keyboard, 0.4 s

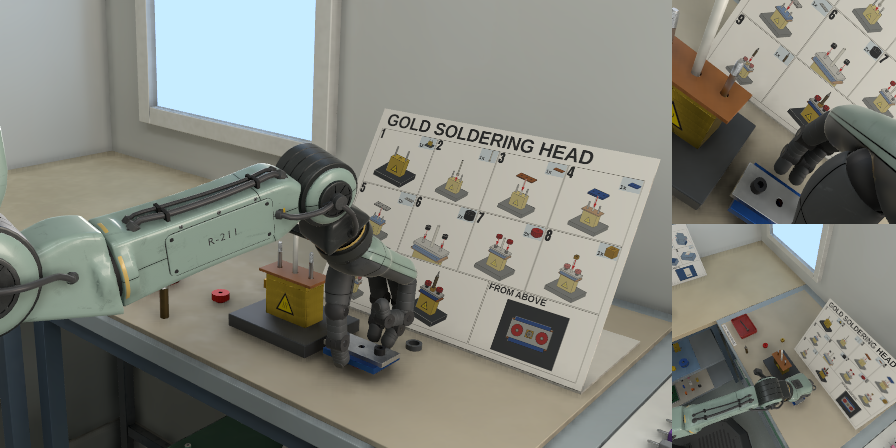R 50 468 946, 0 100 -1, 64 1 77, 60, tips 20 17 149, 31 96 150, 8 96 150, -13 48 79. Camera 1360, 1 32 95, 100 -4 0

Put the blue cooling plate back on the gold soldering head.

> d1 f6 x23 thumb 0 3 0 index 0 -5 0 middle 0 -5 0
